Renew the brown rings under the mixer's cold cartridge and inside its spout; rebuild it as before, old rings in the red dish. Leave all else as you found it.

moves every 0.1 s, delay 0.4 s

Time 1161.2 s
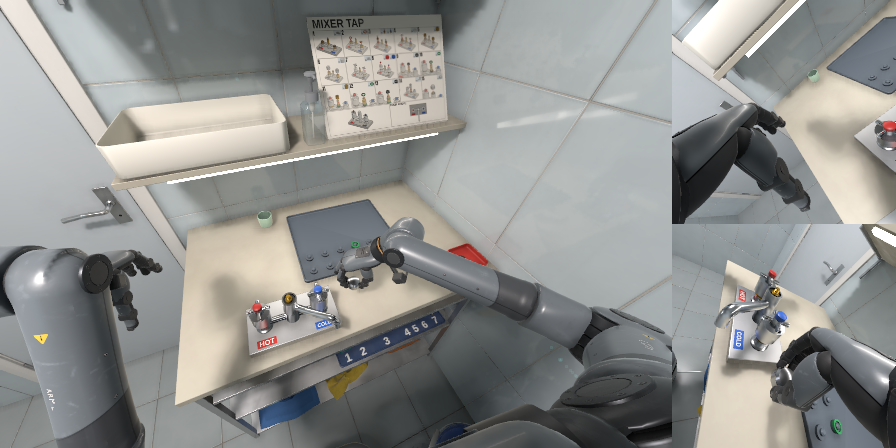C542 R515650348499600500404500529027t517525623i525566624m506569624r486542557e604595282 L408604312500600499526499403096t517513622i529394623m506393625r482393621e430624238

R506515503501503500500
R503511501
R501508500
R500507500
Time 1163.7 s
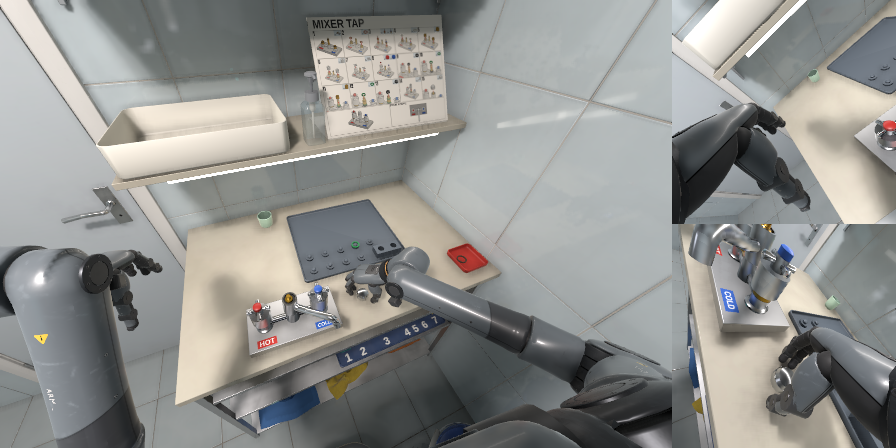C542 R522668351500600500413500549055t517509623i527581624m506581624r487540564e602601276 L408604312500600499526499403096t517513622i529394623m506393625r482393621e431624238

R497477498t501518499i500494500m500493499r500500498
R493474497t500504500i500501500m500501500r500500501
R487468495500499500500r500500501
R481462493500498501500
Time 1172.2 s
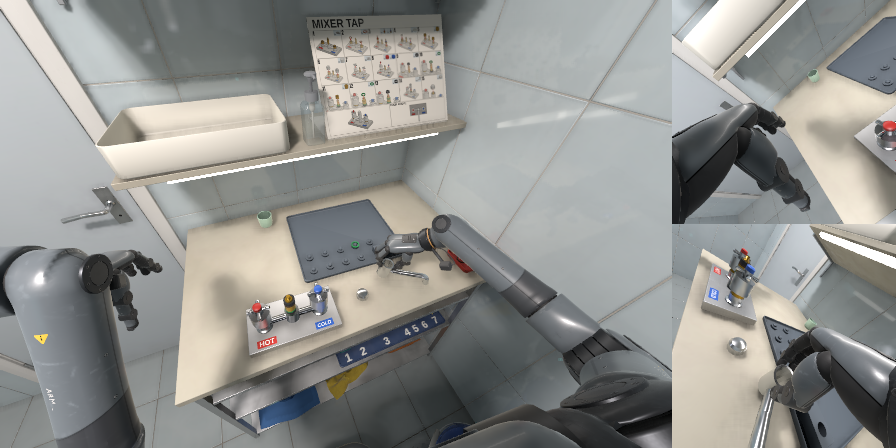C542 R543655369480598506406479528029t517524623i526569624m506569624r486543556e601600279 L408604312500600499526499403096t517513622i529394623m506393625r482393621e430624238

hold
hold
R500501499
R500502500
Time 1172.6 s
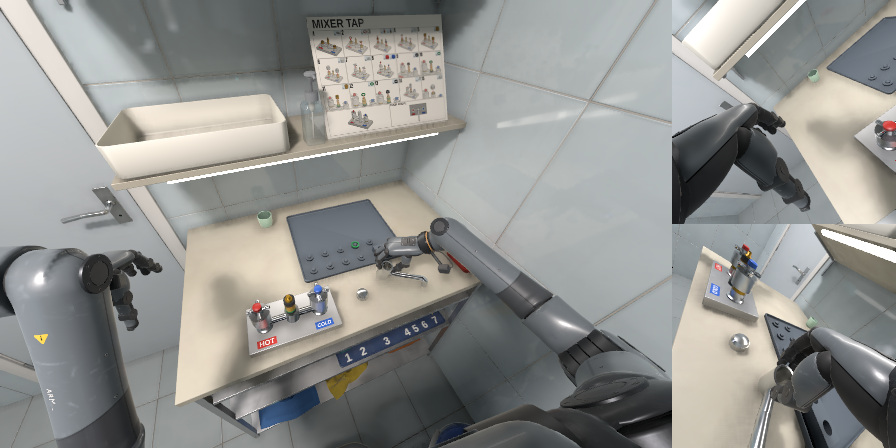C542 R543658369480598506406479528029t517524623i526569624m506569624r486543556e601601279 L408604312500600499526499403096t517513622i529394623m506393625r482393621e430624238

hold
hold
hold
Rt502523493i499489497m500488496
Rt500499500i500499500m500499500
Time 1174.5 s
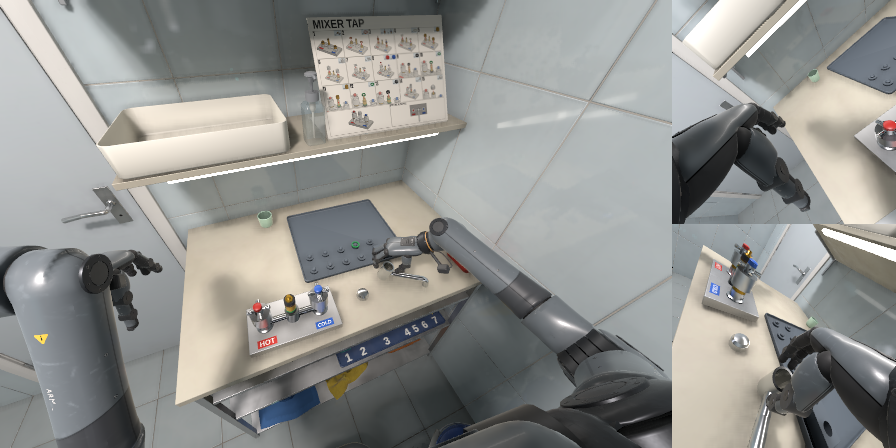C542 R543657369480598506406479528051t517512623i527580624m506580625r487540566e601601279 L408604312500600499526499403096t517513622i529394623m506393625r482393621e431624239

R482474489499504500500t500505500
R473471485499507499500
R467469483499510498500
R464468481498513497500
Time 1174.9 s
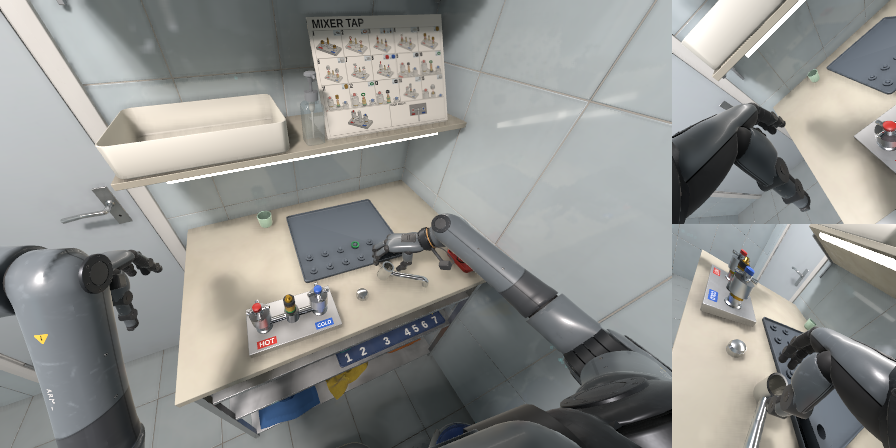C542 R541651368480598506407479529054t516510623i527580624m506580625r487540567e603599278 L408604312500600499526499403096t517513622i529394623m506393625r482393621e430624238

R462470480497514497500e497504499
R459474479497514497500e489512502
R456482479498514497500
R454490478498514497500
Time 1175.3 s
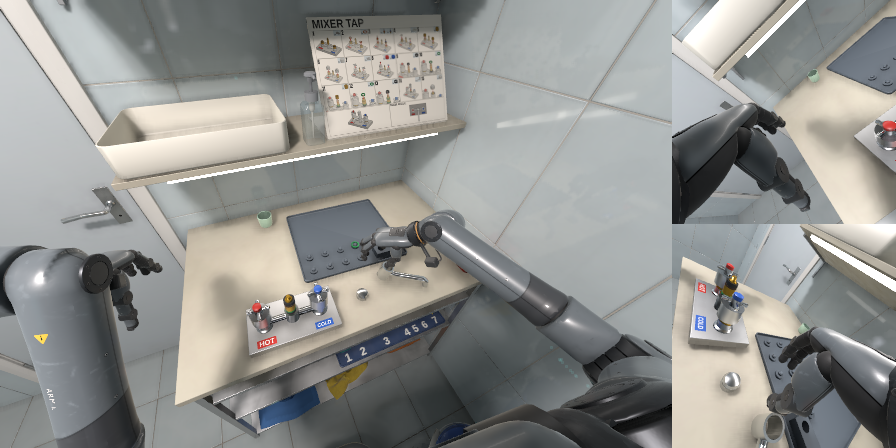C542 R528637361484599507411483543050t517513623i527580624m506580625r487540567e606597276 L408604312500600499526499403096t517513622i529394623m506393625r482393621e430624238

R454496477497514498500
R453498477498514498500
R453500476498514497500
R453502476498514497500
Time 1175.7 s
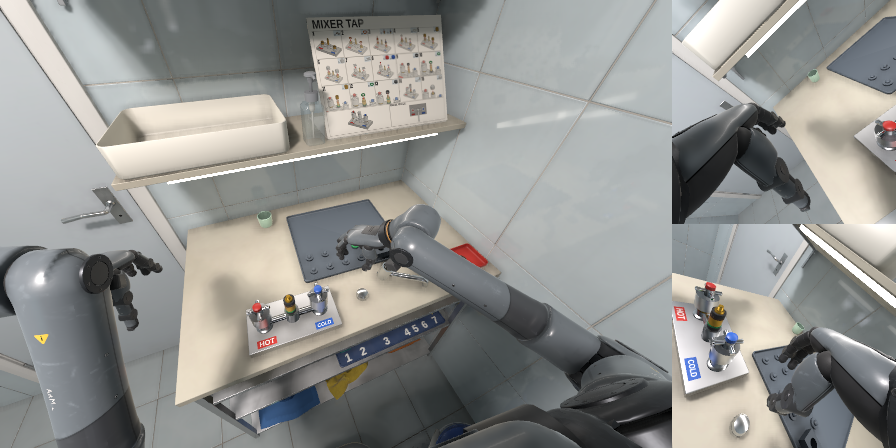C542 R509629352490599506421489561050t517513623i527580624m506580625r487540567e599603278 L408604312500600499526499403096t517513622i529394623m506393625r482393621e430624238

R456503478498513497500
R459503480499510498500
R466504483499507499500
R474506486499504499500
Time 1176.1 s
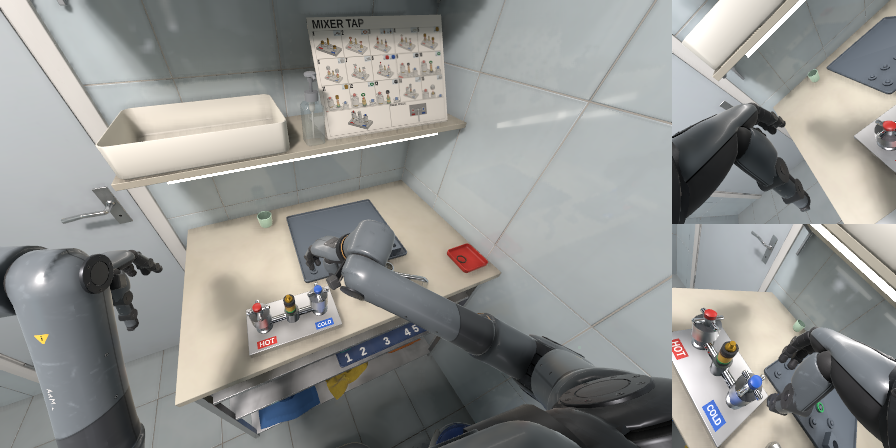C542 R488629341495600504436494577050t517513623i527580624m506580625r487540567e582613283 L408604312500600499526499403096t517513622i529394623m506393625r482393621e430624238

R483506491
R492503496
hold
R501500500
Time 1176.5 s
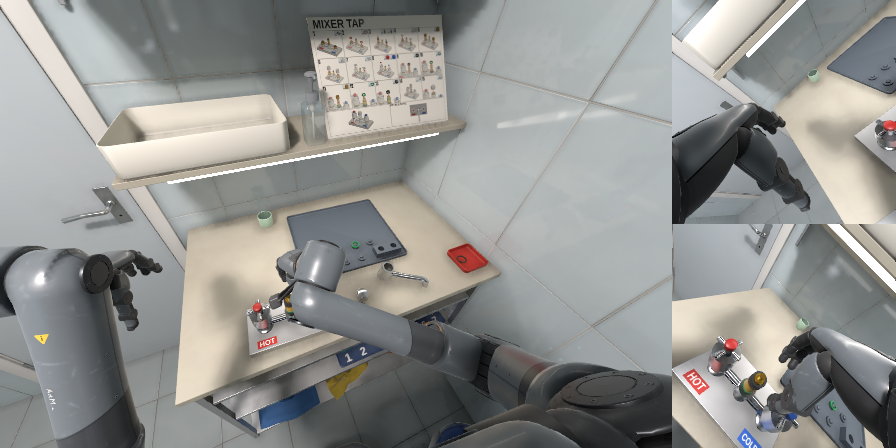C542 R473631333498600503445497584050t517513623i527580624m506580625r487540567e567617285 L408604312500600499526499403096t517513622i529394623m506393625r482393621e431624238

hold
hold
R500505500t500503500i500497500m500497500
R499511499t500504500i500498500m500498500
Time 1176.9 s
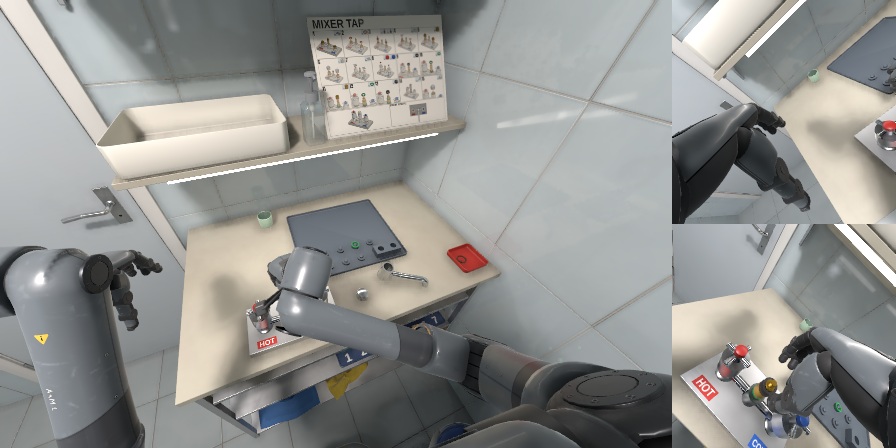C542 R471632332498600502445497584050t517513623i527580624m506580625r487540567e565617285 L408604312500600499526499403096t517513622i529394623m506393625r482393621e430624238

R500513499t501518498i499491499m500491498r500500498
R500513500t500503500i500497500m500498500r500500501
R500512500t501513498i499493500m500493499r500500499
R500512500t500494501i500502501m500502501r500500501
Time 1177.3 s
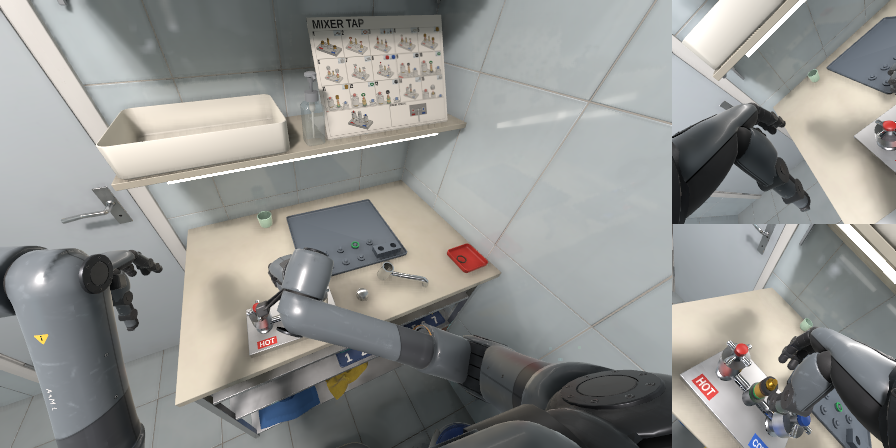C542 R471634332498600503445497584046t517515623i526578624m506578625r487540567e566618285 L408604312500600499526499403096t517513622i529394623m506393625r482393621e431624238

R500510500
R500508500
R500506500
R500504500
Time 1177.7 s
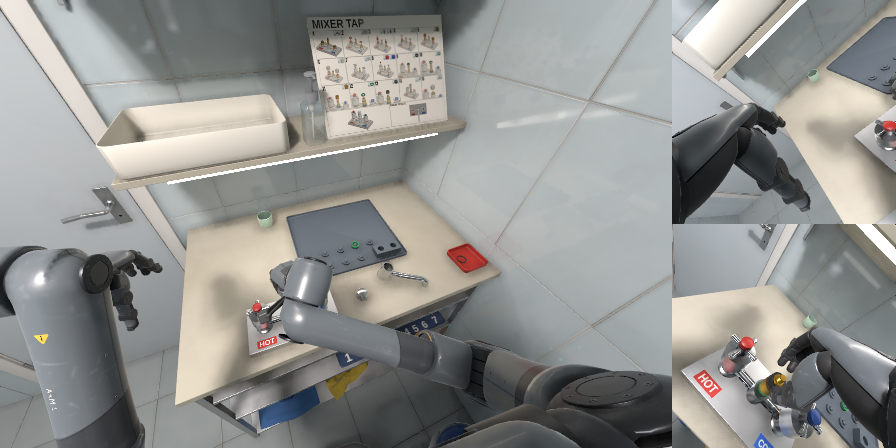C542 R471640332499600502445497584029t517526622i526572624m506572624r487540566e567618283 L408604312500600499526499403096t517513622i529394623m506393625r482393621e431624238

hold
hold
hold
Rt500506500i499494500m500495500
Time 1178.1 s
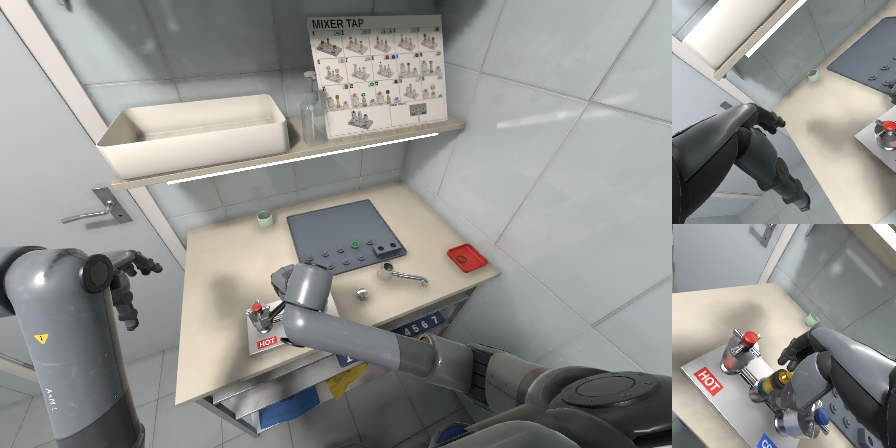C542 R471643332498600502445497584040t517519623i526575625m506575624r487540567e567619282 L408604312500600499526499403096t517513622i529394623m506393625r482393621e430624238

hold
Ri499494500m500495500
Rt500504500i499494500m500495500
Rt500504500i499494500m500495500
Ri499494500m500495500
Rt500499500i500498500m500495500
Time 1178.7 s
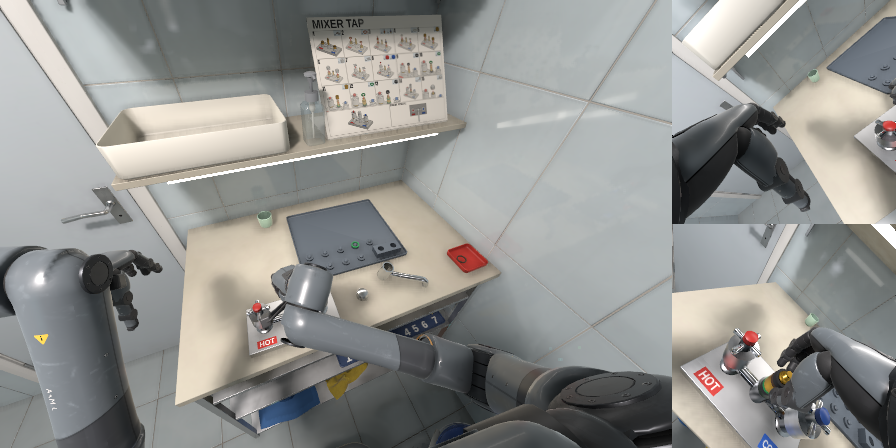C542 R471643332498600502445497584030t517523624i526570625m506571625r487540567e567619282 L408604312500600499526499403096t517513622i529394623m506393625r482393621e431624238

Rt500503499i500497499m500499499
Rt501510498i500494498m500497498r500500498
Rt501516496i499492497m500495497r500500497
R501499500m500495498r500500497
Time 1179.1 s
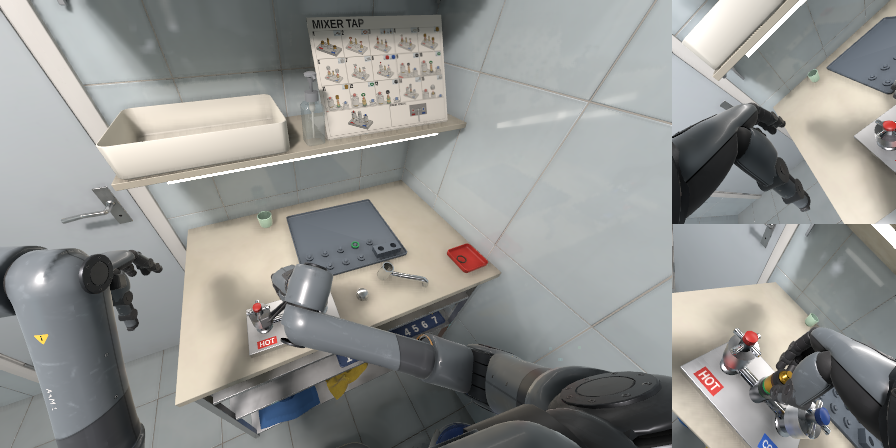C542 R471643332498600503445497584023t517525624i525564625m506566625r487540567e567619282 L408604312500600499526499403096t517513622i529394623m506393625r482393621e430624238

R501497500r500500497
R500494500i499492498m500494498r500500497
R500491500r500500497
R500490500t502515496r500500497
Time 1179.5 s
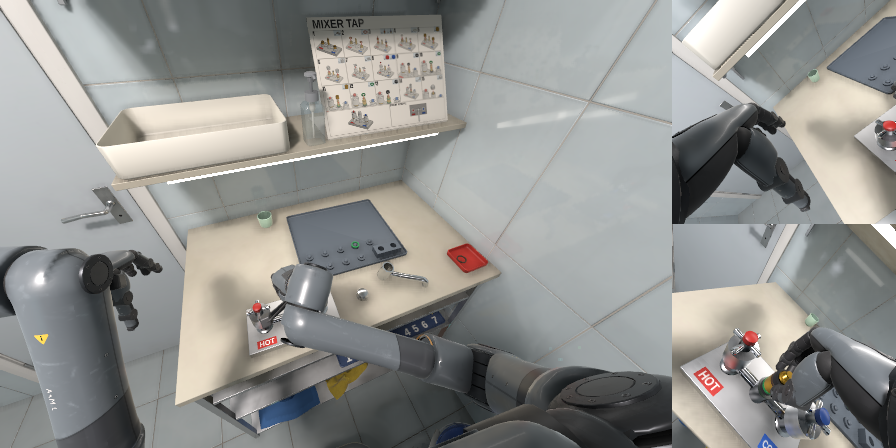C542 R471643332498600502445497584021t516526623i525563625m506565624r487540565e567619282 L408604312500600499526499403096t517513622i529394623m506393625r482393621e431624238

R501488500r500500497
R500486501
R500485503r500501498
R501487511500502500500
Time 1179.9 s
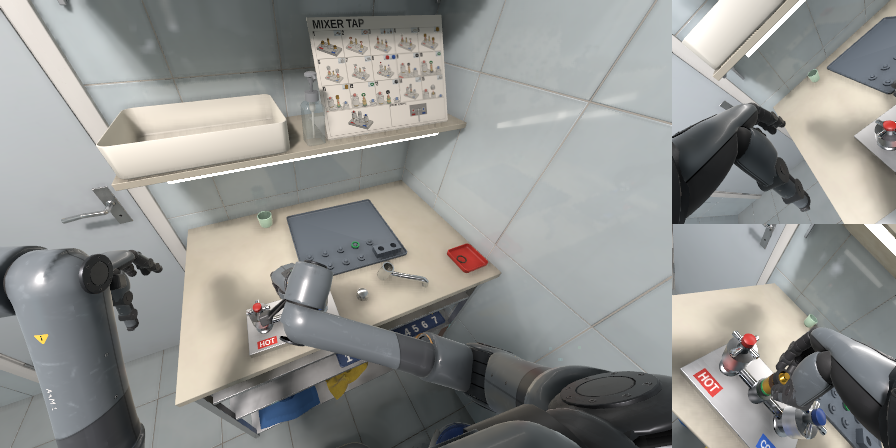C542 R471640332498600503445497584021t516527623i525564625m506565624r487540561e566618283 L408604312500600499526499403096t517513622i529394623m506393625r482393621e431624238

R503490523500505500500
R505494536500509500500r500501499
R506497546500514500500
R506499551500518500500
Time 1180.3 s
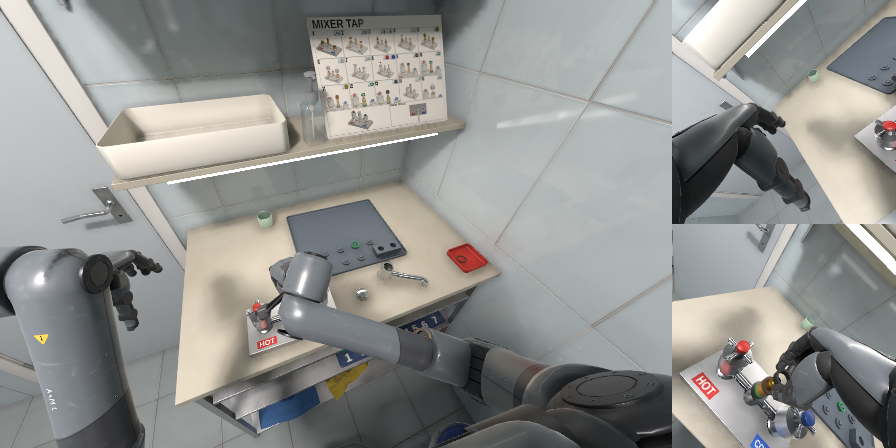C542 R471634334498600503446497584021t516527623i525564625m506565624r487541558e565617285 L408604312500600499526499403096t517513622i529394623m506393625r482393621e430624238

R506501552500519500500e483490518
R507508551501519500500e484489517
R506519548501519500500e483492512
R505530543501519500500e481494508
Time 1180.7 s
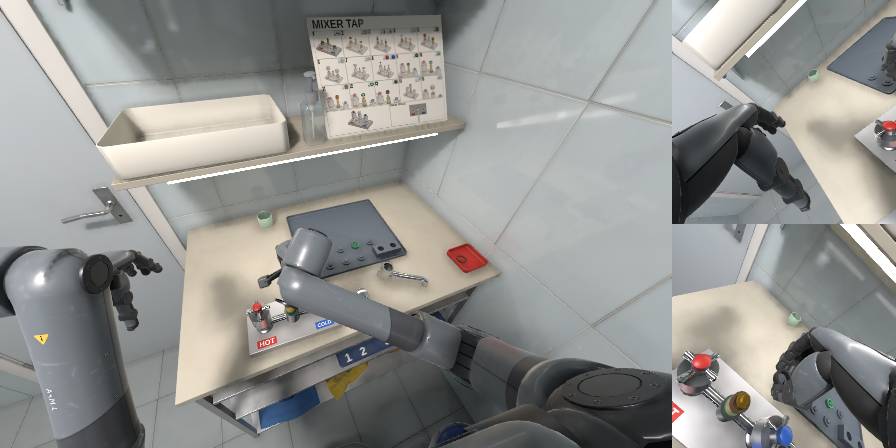C542 R473632350499600502460497592021t516527623i525564625m506565624r487542557e559615291 L408604312500600499526499403096t517513622i529394623m506393625r482393621e430624238

R505538537501519500500e480495505
R504541532501518500500e479495504
R503540527501516500500e482491509
R503535522501512500500e487489511
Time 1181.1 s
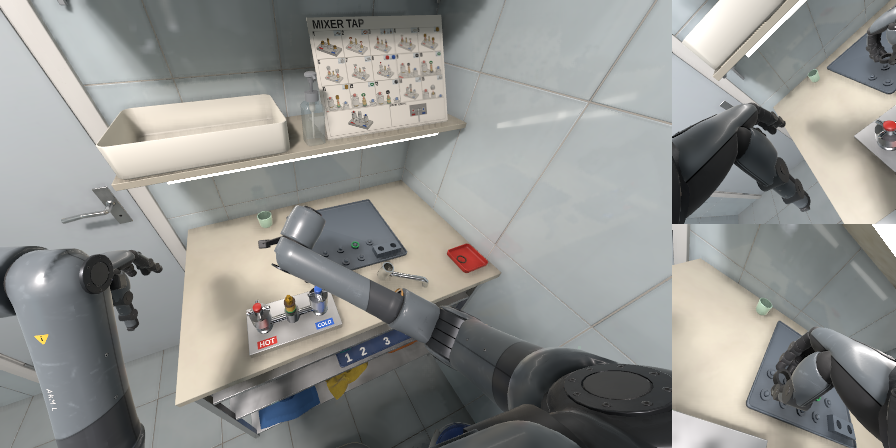C542 R476637372500600502488498599021t516527623i525564625m506565624r487542557e551611297 L408604312500600499526499403096t517513622i529394623m506393625r482393621e430624238

R503529518501507500500e489491508
R502520511501503501500
R501509504
hold
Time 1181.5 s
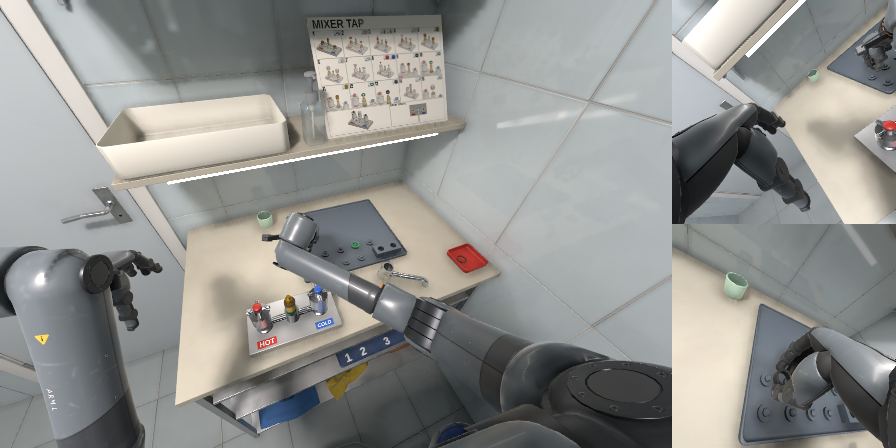C542 R478654385501600502513498599021t516527623i525564625m506565624r487542557e543607301 L408604312500600499526499403096t517513622i529394623m506393625r482393621e431624238

hold
hold
R499503499
R498506498
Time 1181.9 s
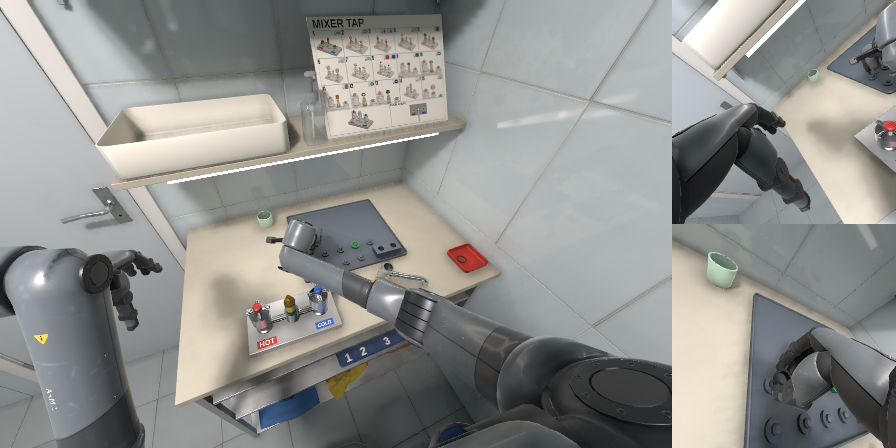C542 R479661389500600503517497598021t516527623i525564625m506565624r487542557e541606302 L408604312500600499526499403096t517513622i529394623m506393625r482393621e431624238

R498506498
R499506499t503515496i499491497r500501500
R500505500
R500504500
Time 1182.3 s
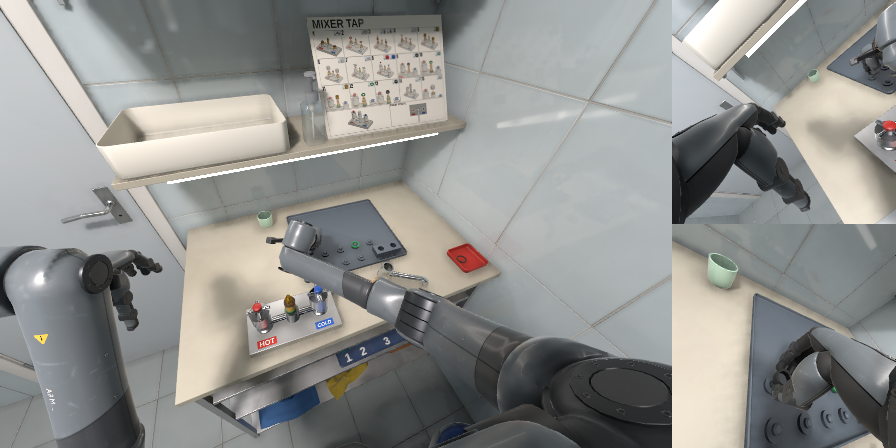C542 R478662389500600503517497598021t516527623i525564625m506565624r487542557e540606301 L408604312500600499526499403096t517513622i529394623m506393625r482393621e430624238

R500504500
R500504500500501499500
R500503500
R500502500500500500500
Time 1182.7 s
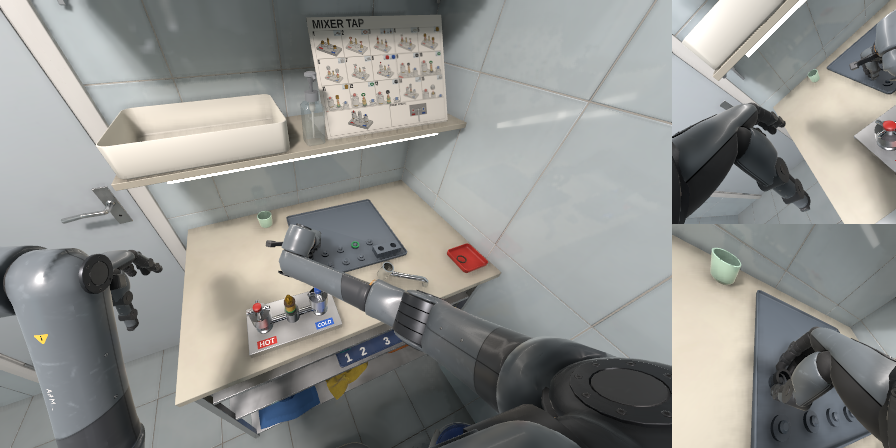C542 R478665388500600503517497598021t517527623i525563625m506565624r486543557e539606301 L408604312500600499526499403096t517513622i529394623m506393625r482393621e431624238

R501502500
R501501500
hold
hold
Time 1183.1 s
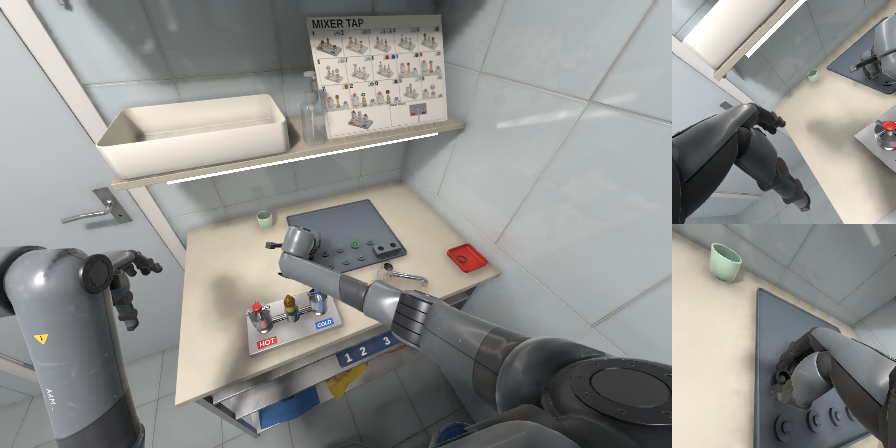C542 R478666389501600503518497598021t517527623i525563625m506565624r486543557e539606301 L408604312500600499526499403096t517513622i529394623m506393625r482393621e431624238

Rt502512497i499493498m500495499
Rt500504499i500498499m500498499
Rt500499500i500501500m500501500
Rt500499500i500501500
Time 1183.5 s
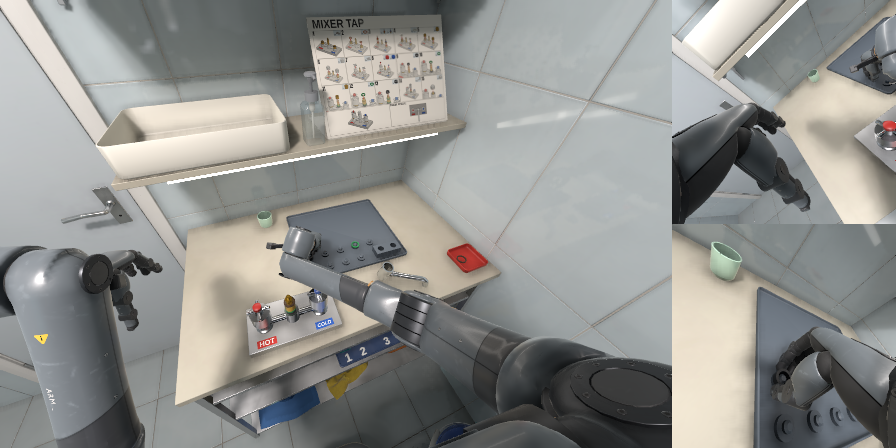C542 R478667389501600503518497598021t517527623i525563625m506565624r486543557e539606301 L408604312500600499526499403096t517513622i529394623m506393625r482393621e430624238

Rt500498500i500502500m500502500
Rt500498500i500502500m500503500
Rt500495500i501507500m500506500r500499501
Rt500494500i501509500m500507500r500499505
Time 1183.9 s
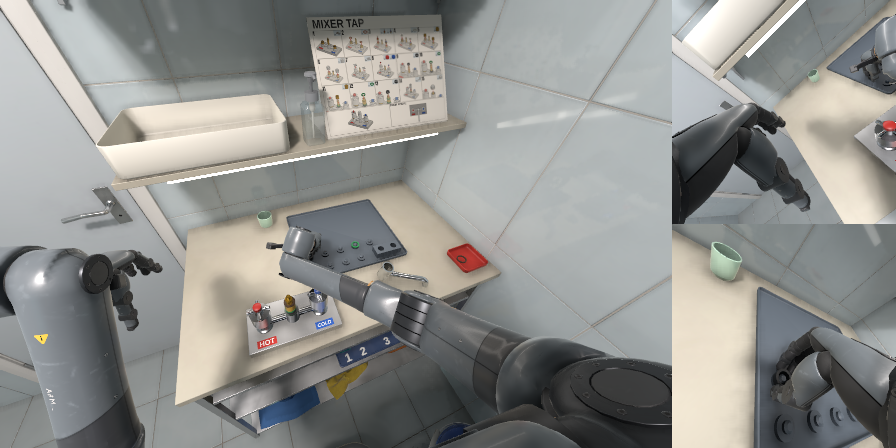C542 R478667389501600503518497598024t517525623i525565625m506566624r486543557e539606301 L408604312500600499526499403096t517513622i529394623m506393625r482393621e430624238

Rm500506500r500497507
Rr500498507
Rr500499505
hold
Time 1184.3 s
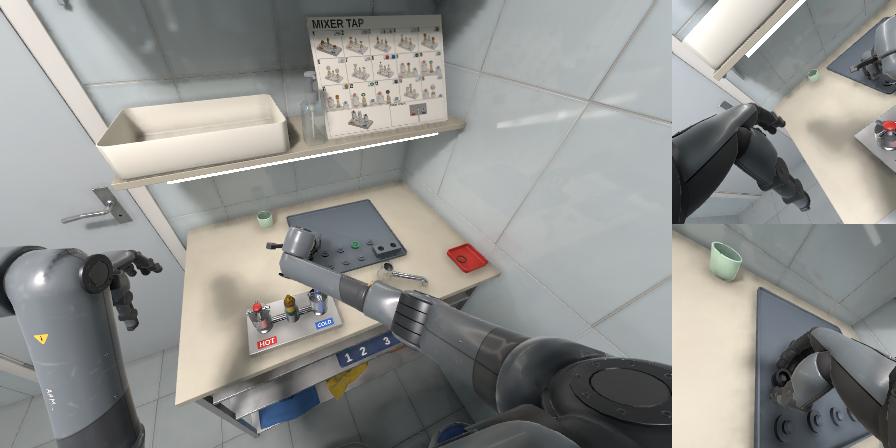C542 R478667389501600503518497598035t517521623i526572625m506572624r487542558e539606301 L408604312500600499526499403096t517513622i529394623m506393625r482393621e431624238

R500498500
R500491500r500500501
R500483499
R500477495500499500500
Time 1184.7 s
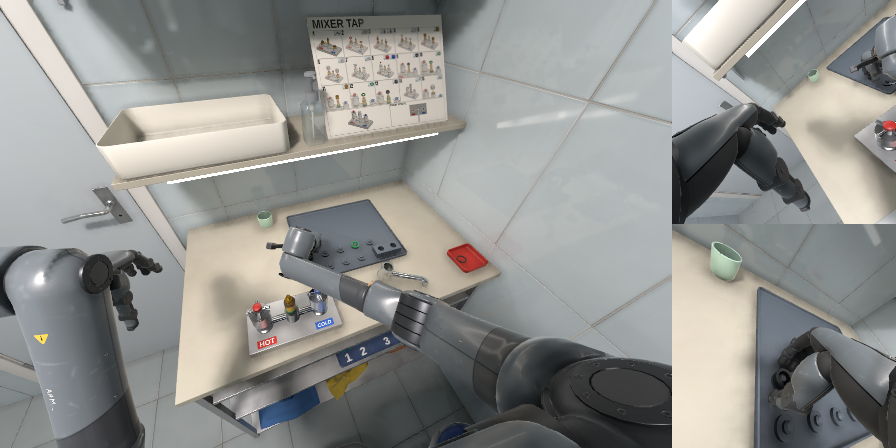C542 R478667389501600503518497598040t517518623i526575625m506575624r487540566e539606301 L408604312500600499526499403096t517513622i529394623m506393625r482393621e431624238

R500474489500497500500
R498468483500492500500
R498463478500488500500
R497459474500485500500e524502499
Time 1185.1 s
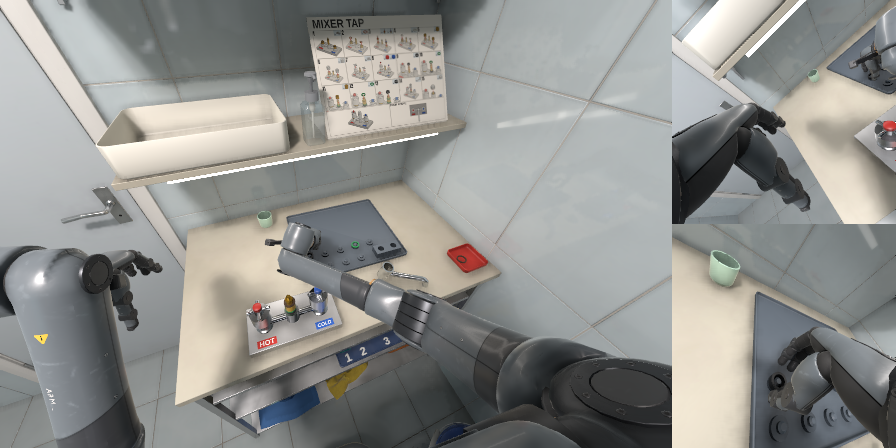C542 R478660388501600503517497598041t517518623i526575625m506576624r487540567e541606301 L408604312500600499526499403096t517513622i529394623m506393625r482393621e431624238

R497459472499483499500
R497461469499482499500
R496466466500482500500
R495477459500483500500
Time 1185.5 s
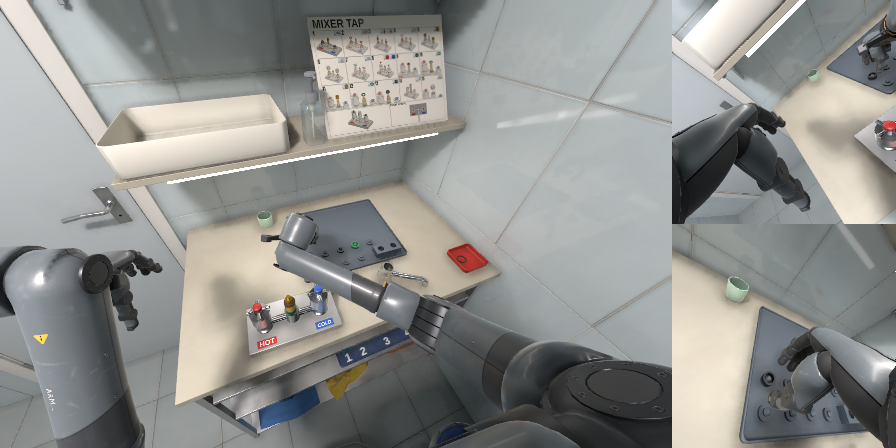C542 R477644379500600504501496600041t517518623i526575625m506576624r487540567e550609300 L408604312500600499526499403096t517513622i529394623m506393625r482393621e431624238

R495488453499483499500
R494497451499482499500
R494502451499483500500e517507488
R494505454499485500500e515506489
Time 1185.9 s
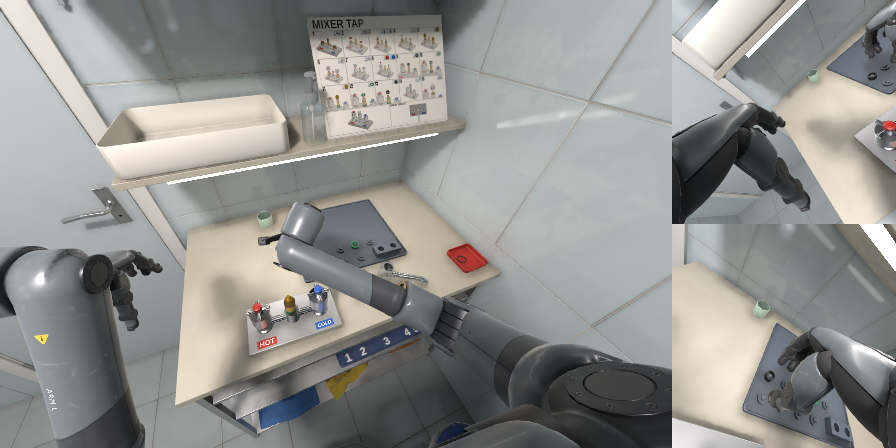C542 R475630364499600504475496597041t517518623i526575625m506576624r487540567e558610298 L408604312500600499526499403096t517513622i529394623m506393625r482393621e431624238

R495505460499488500500e511505489
R496506468499492500500
R497508476
R498506487500499500500
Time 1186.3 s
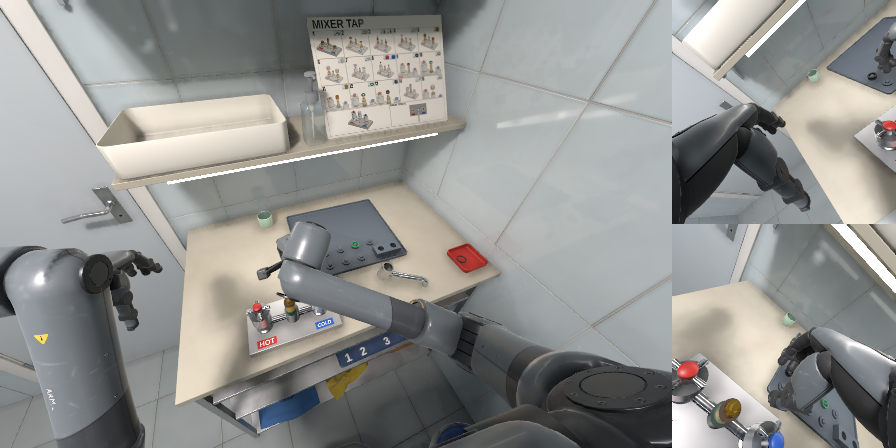C542 R472630343499600503452496588041t517518623i526575625m506576624r487540567e565613292 L408604312500600499526499403096t517513622i529394623m506393625r482393621e430624239

R499502496
hold
hold
R500506500
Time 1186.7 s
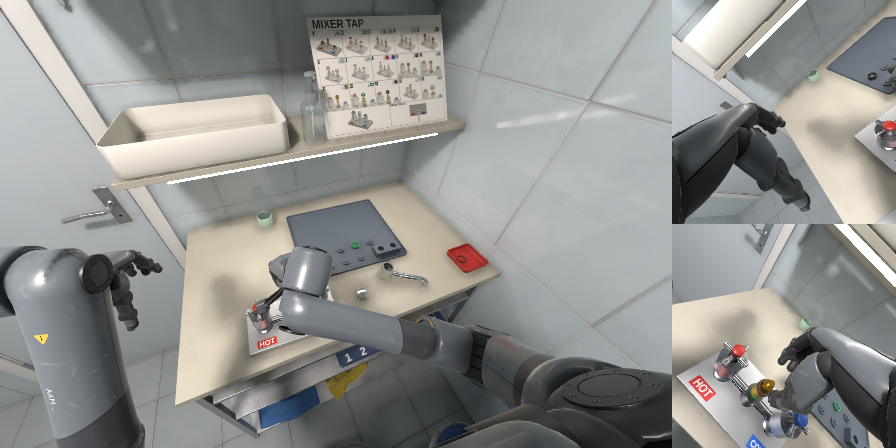C542 R471632332499600503446497584041t517518623i526575625m506576624r487540567e567615288 L408604312500600499526499403096t517513622i529394623m506393625r482393621e431624238

R499512500
R500514501
R500514501
R500514500
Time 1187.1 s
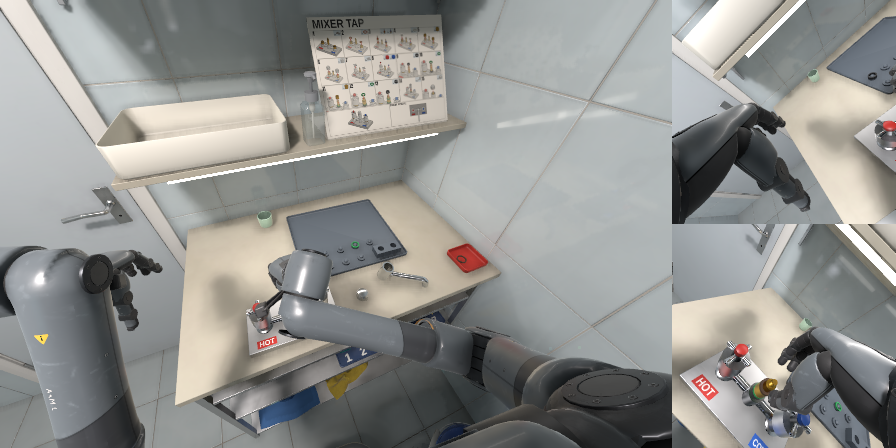C542 R471633332498600503446497584041t517518623i526575625m506576624r487540567e567615288 L408604312500600499526499403096t517513622i529394623m506393625r482393621e431624238

R500514500
R500512500
R500509500
R501507500
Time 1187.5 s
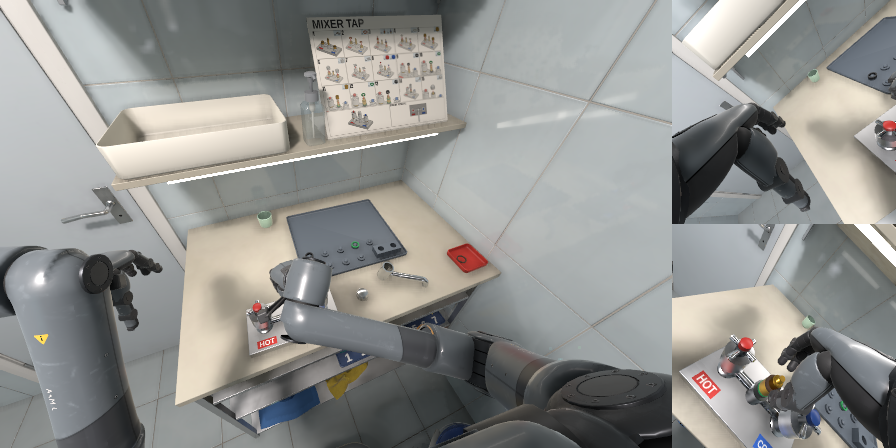C542 R471640332499600503446497584041t517518623i526575625m506576624r487540567e568616286 L408604312500600499526499403096t517513622i529394623m506393625r482393621e430624238

R501505500
hold
hold
hold
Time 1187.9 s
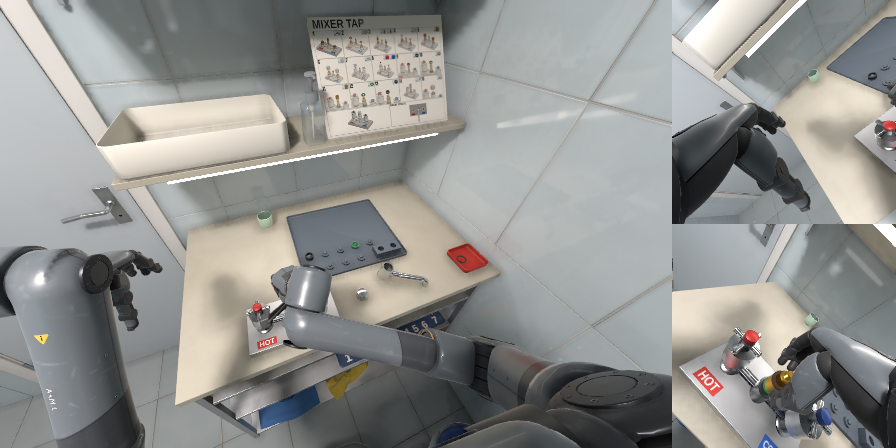C542 R471644332499600503446497584041t517518623i526575625m506576624r487540567e569617285 L408604312500600499526499403096t517513622i529394623m506393625r482393621e431624238

Rt500505500i500495500m500496500
hold
Ri500495500m500496500
Rt500504500i500495500m500496500
Ri500495500m500496500
Rt500503500i500495500m500496500
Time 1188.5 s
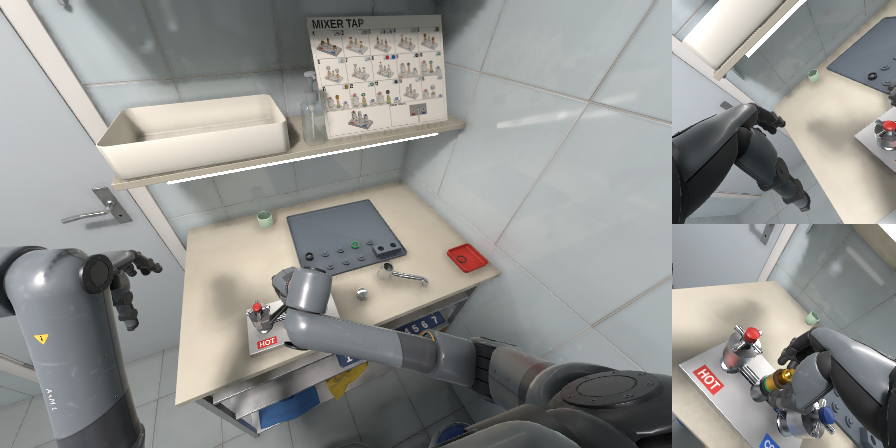C542 R471645332499600503446497584036t517520623i526573625m506574624r487540567e569617284 L408604312500600499526499403096t517513622i529394623m506393625r482393621e431624238

Rt500499500i499495500m500496500
Ri500497500m500496500
Ri500500499m500496500
R500500500499500500500m500496500
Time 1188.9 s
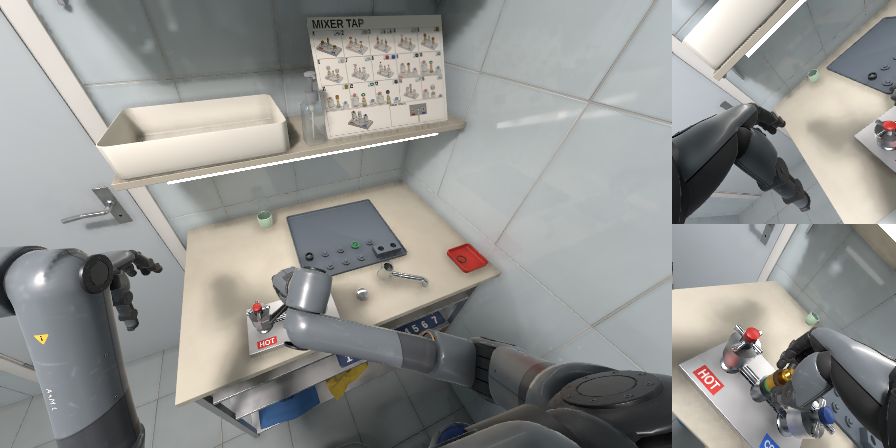C542 R471645332499600503446497584027t517524623i525567625m506568624r487540567e569617284 L408604312500600499526499403096t517513622i529394623m506393625r482393621e430624238

Rt500504499i500496499m500499499
Rt501513498i499492499m500496498r500500498
Rt501517496i499490498m500493497r500500497
Rr500500497
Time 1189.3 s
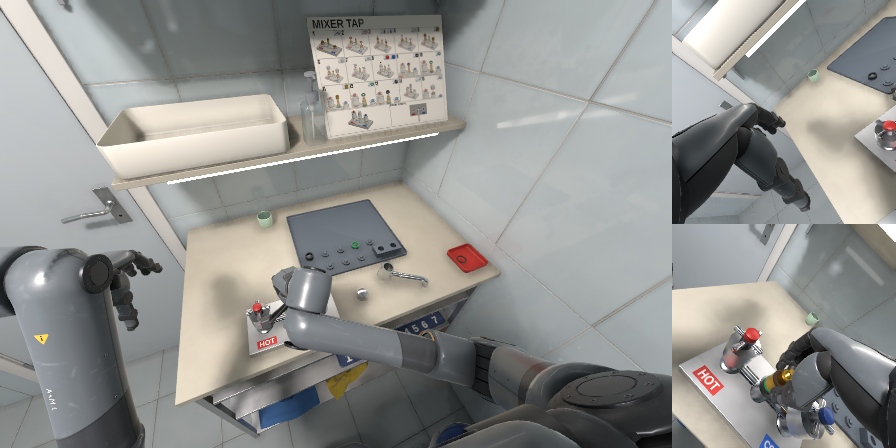C542 R471645332499600503446497584025t517523623i525565625m506564625r487540567e569617284 L408604312500600499526499403096t517513622i529394623m506393625r482393621e431624238

R500499500t502516496i499490497m500492497r500500497
R500497500r500500497
R500495500r500500497
R500492500t503517496i499490497r500500497
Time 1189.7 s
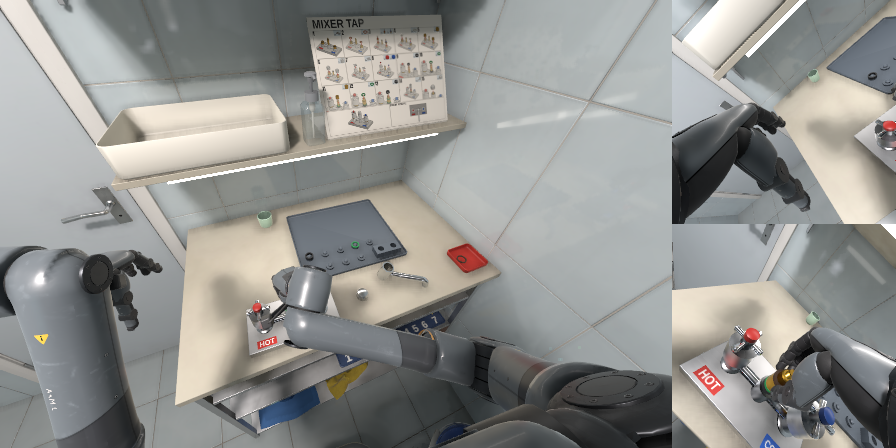C542 R471645332498600502446497584021t516526623i525563625m506564624r487540564e569617285 L408604312500600499526499403096t517513622i529394623m506393625r482393621e431624238

R500490499t503520495i499489497m500491497r500500497
R500488499t502518495i499490497m500493497
R500486499t502519495i499488497m500491497r500501498
R500485500t502521494i499487496m500490496
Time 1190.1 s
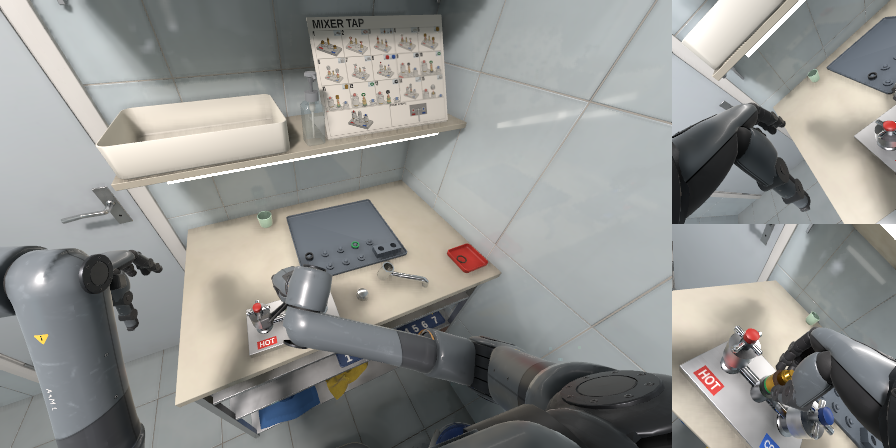C542 R471644332499600502446498584021t516525623i525563625m506563624r487540561e569617285 L408604312500600499526499403096t517513622i529394623m506393625r482393621e431624238

R501486500t502522493i499486495r500501499
R503488501r500501499
R510489503r500501499
R521493507t502520494i499489496m500492496r500501499e518495501
